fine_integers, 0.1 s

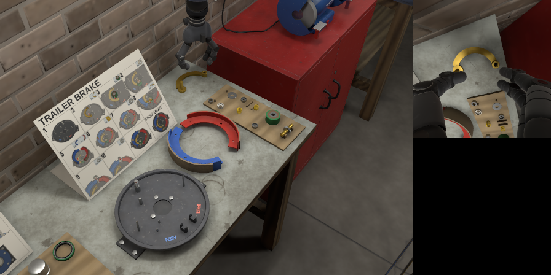R 960 -607 89, 2 2 -100, -68 -74 -3, 66, tips 0 -43 170, 15 45 174, -15 45 175. Base. Camera 519 645 1140, 21 -63 -74, -95 -30 -1
95997,-60669,8913,-29044,11306,-263,6557,0,-4347,16982,1517,4469,17423,-1517,4452,17453,0,0,0

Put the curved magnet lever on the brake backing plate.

97036,-58890,8012,-29967,8037,-221,11326,0,-7047,17682,1517,7269,17823,-1517,7252,17853,-2,1,-5
